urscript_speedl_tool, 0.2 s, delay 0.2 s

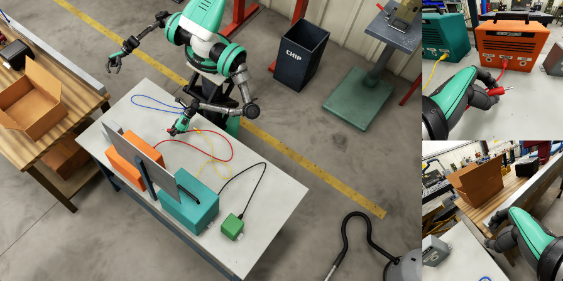R -625 1742 1473, -14 57 -81, -99 0 17, 32, tips 15 23 125, 24 70 125, 6 71 125, -10 40 66, -21 39 60. L -253 1848 1105, -59 81 4, 17 8 98, 14, tips 15 -32 124, 24 -61 125, 8 -62 125, -10 -43 56, -22 -42 51. Base. Camera 1936, -1 87 49, 100 1 0

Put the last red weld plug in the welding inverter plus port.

speedl(in_tool([0.000, 0.000, 0.000, 0.00, 0.00, 0.00]), a=5) # right
rq_move(170) # right
set_thumb([0.000, 0.000, 0.000]) # right
set_index([0.000, 0.000, 0.000]) # right
set_middle([0.000, 0.000, 0.000]) # right
set_ring([0.000, 0.000, 0.000]) # right
set_little([0.000, 0.000, 0.000]) # right
speedl(in_tool([-0.135, -0.150, -0.115, 0.26, 0.01, -0.47]), a=5) # left
rq_move(254) # left
set_thumb([-0.007, 0.042, 0.030]) # left
set_index([0.000, -0.022, 0.008]) # left
set_middle([0.001, -0.019, 0.011]) # left
set_ring([0.000, 0.000, 0.000]) # left
set_little([0.000, 0.000, 0.000]) # left
set_base([0.000, 0.000, 0.00])
